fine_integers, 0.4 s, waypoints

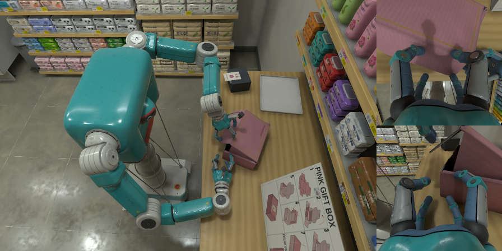R 451 -117 914, 1 98 -19, 70 -15 -70, 47, tips 0 -31 123, 44 0 125, 0 30 123, -30 0 123. L 466 -20 1003, 37 -1 -93, 65 -71 27, 66, tips 0 36 122, 43 0 123, 0 -43 123, -42 0 123. Base. Camera 381 -563 1891, -9 54 -84, 99 9 -5
45095,-11734,91352,-16696,-6733,-5718,4676,0,-3060,12306,4391,0,12460,0,2955,12318,-2996,0,12310,46630,-1957,100279,27178,11190,5213,6574,0,3608,12180,4289,0,12316,0,-4306,12322,-4245,0,12327,0,0,0

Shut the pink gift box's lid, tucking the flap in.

45017,-11757,91001,-16789,-6731,-5587,4991,0,-3156,12333,1903,0,12011,0,3176,12368,-3207,0,12349,45062,-2127,97682,26673,10985,6444,7789,0,4837,12387,4239,0,12344,0,-4327,12323,-4239,0,12316,6,0,0
